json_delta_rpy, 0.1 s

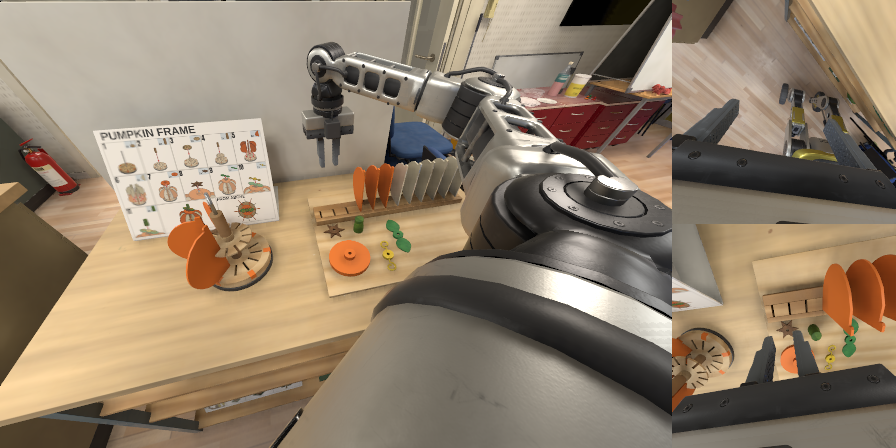R 462 -439 207, 0 1 -100, -50 -86 -1, 24. L 280 250 302, 0 0 -100, 0 -100 0, 110. Base. Head -48 45. Camera 94 -60 503, 47 -52 -71, -74 -67 0

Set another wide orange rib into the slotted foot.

{"right": {"position": {"x": -9.9, "y": -21.4, "z": -0.8}, "rotation": {"roll": -0.3, "pitch": 0.4, "yaw": -1.3}}}
